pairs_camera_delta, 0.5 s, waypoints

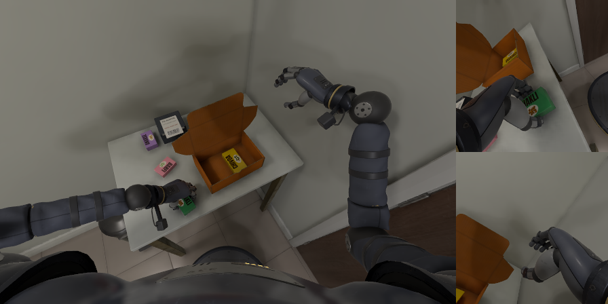R 164 -171 562, -41 4 91, -42 -90 -15, 50, tips 15 15 124, 21 79 125, 4 79 125, -12 80 122, -27 82 109. L -164 191 732, 0 54 84, -80 51 -32, 50, tips 15 -11 125, 21 -76 126, 4 -77 125, -13 -75 122, -27 -73 109. Base. Head 2 57. Camera 739, 0 -54 -84

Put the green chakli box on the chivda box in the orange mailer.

R: grip=+1 thumb thumb_x=+0 thumb_y=+0 thumb_z=+0 index index_x=+0 index_y=+0 index_z=+0 middle middle_x=+0 middle_y=+0 middle_z=+0 ring ring_x=+0 ring_y=+0 ring_z=+0 | L: position x=+0 y=-20 z=-32 grip=-19 thumb thumb_x=+1 thumb_y=-25 thumb_z=-4 index index_x=+0 index_y=+12 index_z=-3 middle middle_x=+0 middle_y=+9 middle_z=-2 ring ring_x=+0 ring_y=+4 ring_z=-1 little little_x=+0 little_y=+1 little_z=+0 | base forward=+0 left=+0 turn_left=+0.0
